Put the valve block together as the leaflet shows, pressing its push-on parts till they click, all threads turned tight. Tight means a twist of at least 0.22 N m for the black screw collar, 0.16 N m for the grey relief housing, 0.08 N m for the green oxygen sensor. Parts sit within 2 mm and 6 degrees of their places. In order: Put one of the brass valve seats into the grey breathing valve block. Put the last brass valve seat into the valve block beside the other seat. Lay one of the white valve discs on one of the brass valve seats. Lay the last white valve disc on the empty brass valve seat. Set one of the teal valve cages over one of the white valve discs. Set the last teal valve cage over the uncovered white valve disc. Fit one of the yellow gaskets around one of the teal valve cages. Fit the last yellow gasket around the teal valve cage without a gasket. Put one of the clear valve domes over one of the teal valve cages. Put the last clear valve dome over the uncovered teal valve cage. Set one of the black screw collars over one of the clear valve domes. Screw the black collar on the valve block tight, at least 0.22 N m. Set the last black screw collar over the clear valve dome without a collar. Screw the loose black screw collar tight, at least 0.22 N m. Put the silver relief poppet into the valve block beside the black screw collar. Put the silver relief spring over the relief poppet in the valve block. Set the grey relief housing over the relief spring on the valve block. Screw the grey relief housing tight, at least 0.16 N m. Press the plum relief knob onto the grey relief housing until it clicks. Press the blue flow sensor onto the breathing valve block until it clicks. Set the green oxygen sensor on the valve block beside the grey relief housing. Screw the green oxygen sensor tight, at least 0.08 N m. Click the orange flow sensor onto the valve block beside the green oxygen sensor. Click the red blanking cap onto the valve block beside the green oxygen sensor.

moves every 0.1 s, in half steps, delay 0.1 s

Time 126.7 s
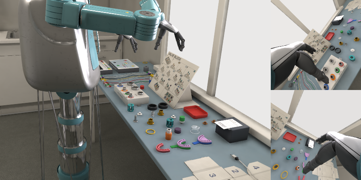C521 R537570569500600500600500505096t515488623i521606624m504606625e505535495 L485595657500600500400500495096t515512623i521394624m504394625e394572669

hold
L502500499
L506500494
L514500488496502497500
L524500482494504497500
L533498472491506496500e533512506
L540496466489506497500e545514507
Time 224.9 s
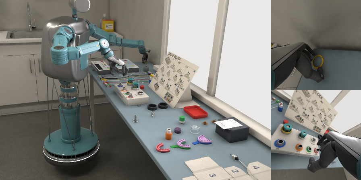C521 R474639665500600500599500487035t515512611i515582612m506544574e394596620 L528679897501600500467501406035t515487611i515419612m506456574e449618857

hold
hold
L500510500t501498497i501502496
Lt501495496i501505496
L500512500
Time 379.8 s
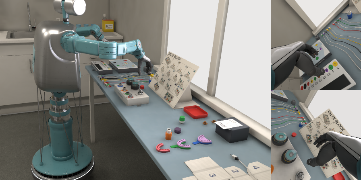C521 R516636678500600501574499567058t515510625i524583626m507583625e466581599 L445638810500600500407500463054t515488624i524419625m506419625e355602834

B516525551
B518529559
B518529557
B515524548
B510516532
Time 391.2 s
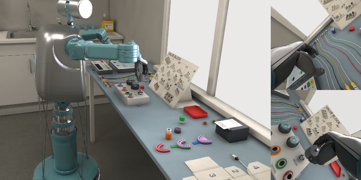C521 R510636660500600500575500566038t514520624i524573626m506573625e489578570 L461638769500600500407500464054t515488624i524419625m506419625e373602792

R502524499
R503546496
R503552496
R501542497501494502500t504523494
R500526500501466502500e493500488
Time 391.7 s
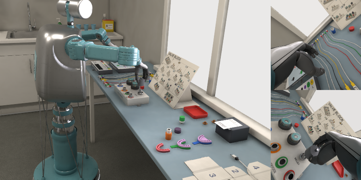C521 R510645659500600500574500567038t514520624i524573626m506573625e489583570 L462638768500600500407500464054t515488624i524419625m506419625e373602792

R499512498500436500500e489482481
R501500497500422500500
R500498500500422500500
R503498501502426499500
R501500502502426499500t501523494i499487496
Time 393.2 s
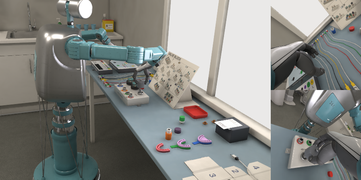C521 R510646659499600501400499502038t515520624i525572625m506572625e498588604 L462638768500600500407500464054t515488624i524419625m506419625e374602792

R502500499498390497500
R502500499498392497500e495472565
R500500500499422498500
R502498499499464498500
hold
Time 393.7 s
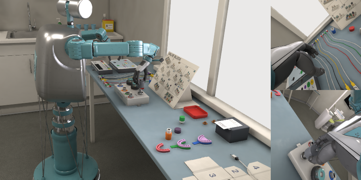C521 R510646659500600500425500434038t515520624i525572625m506572625e497583617 L461638769500600500407500464054t515488624i524419625m506419625e373602792

hold
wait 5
R498500501
hold
R499500503
hold
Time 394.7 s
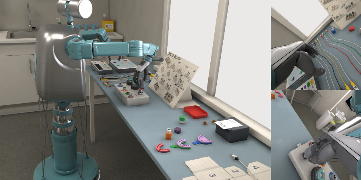C521 R510646659500600500425501434038t515520624i525572625m506572625e497583617 L462638768500600500407500464054t515488624i524419625m506419625e373602792

hold
hold
R499502498498498501500
R498506501
R498516501
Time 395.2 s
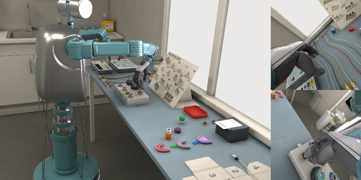C521 R510647659500600500426500433038t515520624i525572625m506572625e497584618 L461638768500600500407500464054t515488624i524419625m506419625e373602792

R500522500
R500526500e499508503
R500526500e499506507
R500526500
R500526500
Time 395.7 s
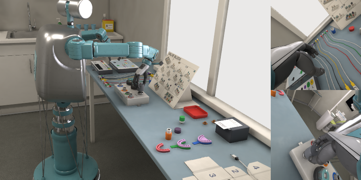C521 R510653659500600500426500433038t515520624i525572625m506572625e497586619 L462638768500600500407500464054t515488624i524419625m506419625e373602792

R500520500
R500512500
hold
hold
R499502503500546500500
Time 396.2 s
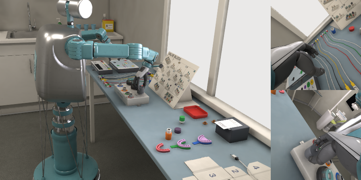C521 R510656659500600499426500433038t515520624i525572625m506572625e497588619 L462638768500600500407500464054t515488624i524419625m506419625e373602792

R499502503500590500500e505512460
R501502502501612502500t500524494i497487497m500489496
R501502502500614500500e503506420
R501502502500614500500
R501500502502614499500e494496396
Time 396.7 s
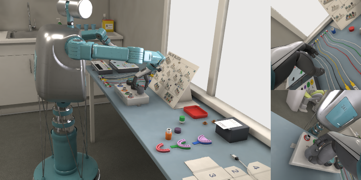C521 R510656659500600499401500517038t515520624i524572625m506572625e498590603 L461638768500600500407500464054t515488624i524419625m506419625e373602792

R503500501503614501500
R503500501501614502500e480488394
R502502499501612502500
R502502499502610499500e473472414
R502500499502594499500
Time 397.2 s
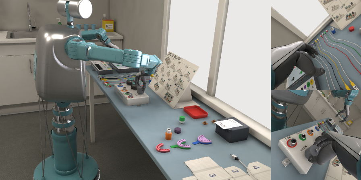C521 R510656659500600499462501592038t514520624i524572625m506572625e493586578 L461638768500600500407500464054t515488624i524419625m506419625e373602792

R502500499503576501500e485456469
R503502501500566500500
R502502499500562500500e494458494
R502502499501560502500e493484488
R499502498501558502500e493514483
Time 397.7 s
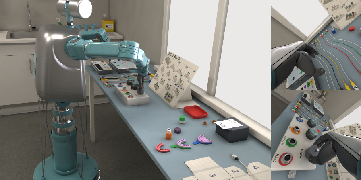C521 R510656659500600500521500598038t513520624i524572625m506572625e490577573 L461639768500600500407500464054t515488624i524419625m506419625e374602792

R499502498500556500500
R501502497500566500500t504523495
R502502499498580501500
R501502497500592500500
R501502497500604500500
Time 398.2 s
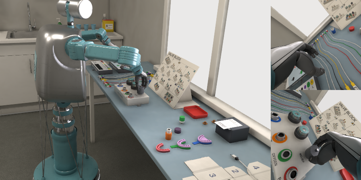C521 R510656659500600500575500566038t513520624i524573625m506573625e490585573 L461638768500600500407500464054t515488624i524419625m506419625e374602792

R501502497500612500500e531524579
R499502498497614499500
R499502498497614499500
R497502499498614501500e518528602
R497502499500614500500e512502603
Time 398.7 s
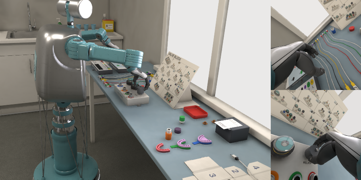C521 R510656659500600501596500472038t515520624i524573625m506572625e497592595 L462638769500600500407500464054t515488624i524419625m506419625e374602792

R497502499497612499500e508470604
R497500499497602499500e502458586
R497500499500564500500e499472556
hold
R497500499500502500500
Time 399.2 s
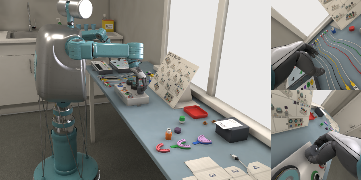C521 R510656659500600500556500417038t515520624i524573625m506572625e498585612 L462639768500600500407500464054t515488624i524419625m506419625e374602792

hold
Rt500523494i498488497m500490497
Rt500511498i499494499m500495499
R498500501500494500500t500499500i500501500m500499500
R498500501500492500500m500501500
R500500500500490500500t500498500i500501500m500502500
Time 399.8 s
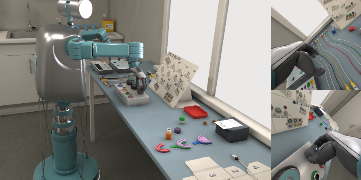C521 R510656659501600499558499418040t516519624i524574625m507573625e498585612 L462638768500600500407500464054t515488624i524419625m506419625e374602792

R500500500501488502500t499498500i500501500m500502500
R500500500501484502500t499497500i500503500m500503500
R500500500502458499500t499495500i500506500m500505500
R503500501502422499500i500506500e501476456
R502500499500400500500t500498500i500503500m500503500
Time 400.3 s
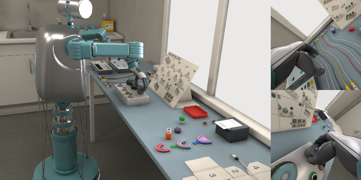C521 R510656659500600500576500435050t515514625i524579625m507578625e498583607 L462638769500600500407500464054t515488624i524419625m506419625e374602792

R502500499500392500500e493470419
R500500500500390500500i500499500m500501500
R500500500500390500500e481478405
R500500500501392502500
R502500499501392502500
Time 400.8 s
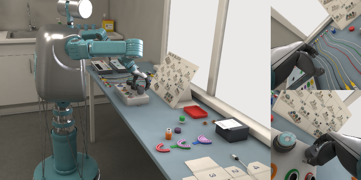C521 R510657659500600499597500526053t515513624i524581625m507580625e495577584 L461638768500600500407500464054t515488624i524419625m506419625e373602792

R502500499501394502500e471496424
R502500499501400502500e480476461
R501500502503414501500
R504498503502440499500
R504498503502460499500
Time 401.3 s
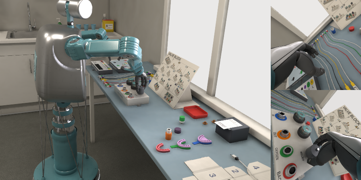C521 R510657659500600500543500590053t515513624i524580625m507580625e491569577 L462638768500600500407500464054t515488624i524419625m506419625e373602792

R502498499500468500500e502454536
R504498500500470500500e502472529
R504500503500470500500
R501502502500470500500
R497500499500466500500
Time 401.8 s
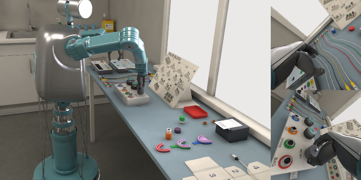C521 R511657659500600500516500599053t515513624i524580625m507580625e491568579 L461639769500600500407500464054t515488624i524419625m506419625e373602792

R498500501500448500500e501588469
R500500500500430500500e505598488
R501502497500418500500
R500498500502406499500
R499500503500394500500
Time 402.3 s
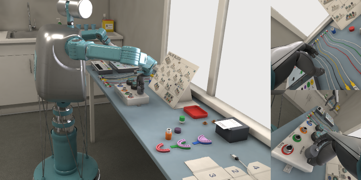C521 R511657659500600500461500592053t515513624i524580625m507580625e493587580 L462638768500600500407500464054t515488624i524419625m506419625e373602792

R499500503500390500500
R499500503500390500500e521510603
R498500501499390498500
R500500500499390498500e509494605
R500500500499390498500
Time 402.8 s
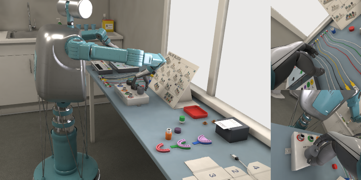C521 R510657659499600501402499520053t515513624i524580625m507580625e498591605 L462638768500600500407500464054t515488624i524419625m506419625e374602792

R502498499498388497500e496484587
R500500500498388497500
R502498499498406497500
R502500499499448498500
R502500499499482498500
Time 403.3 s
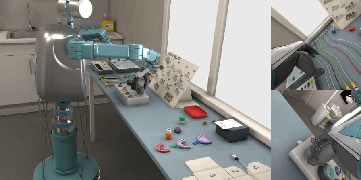C521 R510656659499600500424500435053t515513624i524580625m507580625e497588619 L461638769500600500407500464054t515488624i524419625m506419625e374602792

hold
hold
Rt500502500i500498500m500498500
Rt500505500i500495500m500495500
hold
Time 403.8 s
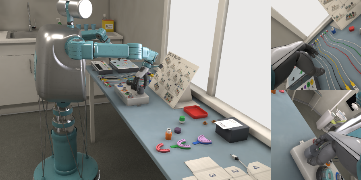C521 R510656659500600500426500433049t516515625i524579625m507578625e497588620 L462638768500600500407500464054t515488624i524419625m506419625e373602792

Rt500505500i500495500m500495500
Rt500504500i500495500m500495500
Rt500499500i500495500m500495500
Rt499500500i499500500m500499500
Rt500508499i499497500m500497499
Rt501519497i499493499m500494498
Rt502525494i499488498m499490497
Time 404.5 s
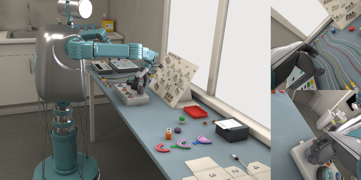C521 R510656659500600500426500433041t515518625i524574626m507573625e497588620 L461638768500600500407500464054t515488624i524419625m506419625e373602792

R500500500500504500500i499488497
R500500500500536500500t502524494i499486497m499487496e503498489
R500500500500578500500
R502500499500606500500
R502500499500612500500i498487497e505506424
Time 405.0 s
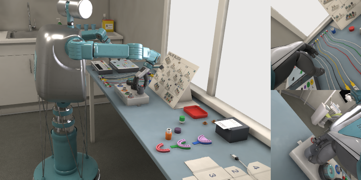C521 R510657659500600500407500464038t515520624i525573625m506572625e498590613 L462638768500600500407500464054t515488624i524419625m506419625e374602792

R502500499500612500500
R500500500500612500500e496494399
R502500499503612501500
R502500499501612502500e480486394
R502500499500612500500
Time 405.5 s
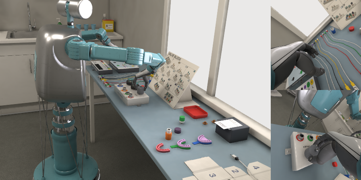C521 R510657659500600500420500560037t515520624i524572625m506571625e496588588 L462638768500600500407500464054t515488624i524419625m506419625e373602792

R501500497500612500500e474470416
R499500498502596499500
R499500498502578499500
R499500498500568500500
R499500498500562500500
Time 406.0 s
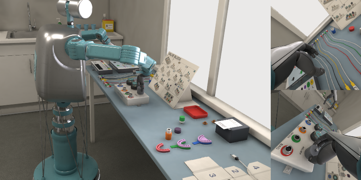C521 R511657659500600500493500600037t514520624i524572625m506571625e491579574 L462638768500600500407500464054t515488624i524419625m506419625e373602792

R499500498500556500500e497462502
R497500499500552500500e495496491
R497500499498552501500e495530482
R499500498498556501500t505524494
R499500498497570499500
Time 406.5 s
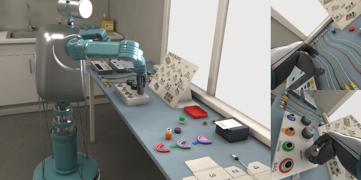C521 R510657659499600500541500591037t513520624i524572625m505572625e490580571 L462638768500600500407500464054t515488624i524419625m506419625e374602792

R499500498499584498500
R499500498499598498500
R497500499499608498500e528528567
R498500501499612498500
R498500501499612498500e529524601
